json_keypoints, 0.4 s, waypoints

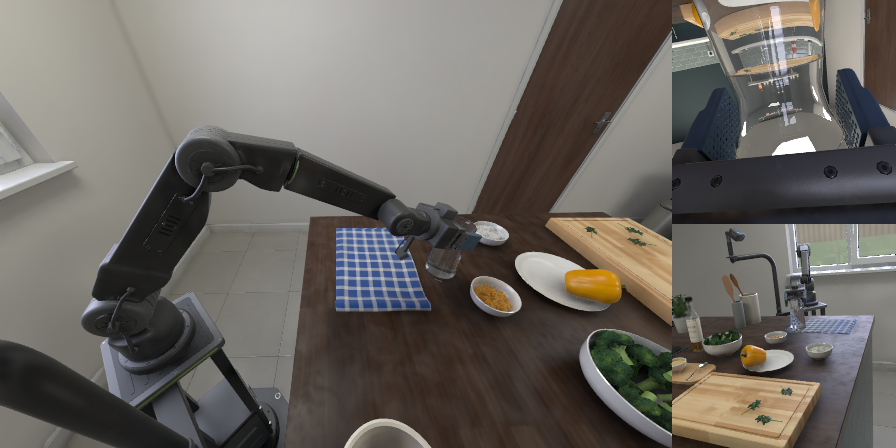R 571 -364 176, 81 -44 -38, 48 88 0, 76. Camera 84 -440 492, 59 55 -59, 69 -73 0
{"arm": {"points": [473.0, -310.7, 221.3, 547.8, -405.9, 175.8, 593.7, -321.2, 176.1]}}

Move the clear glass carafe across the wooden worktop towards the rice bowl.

{"arm": {"points": [566.4, -330.0, 210.5, 642.7, -419.5, 165.9, 681.3, -355.2, 166.0]}}
